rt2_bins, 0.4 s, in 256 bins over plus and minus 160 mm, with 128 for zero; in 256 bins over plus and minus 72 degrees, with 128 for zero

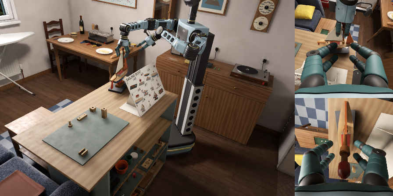R 625 -19 282, 10 8 -99, -80 59 -3, 49, tips 19 -33 131, 19 33 131, -19 33 131, -19 -33 131. L 494 65 381, 59 -46 -67, -58 -81 5, 30, tips 19 23 131, 19 -23 131, -19 -23 131, -19 23 131. Base. Camera 941 1607 924, -28 -79 -54, -96 28 8

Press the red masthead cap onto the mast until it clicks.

0 128 128 117 128 128 128 141 128 128 128 128 128 128 128 128 128 128 128 128 128 128 128 128 128 128 186 128 128 128 128 128 128 128 128 128 128 128 128 128 128 128
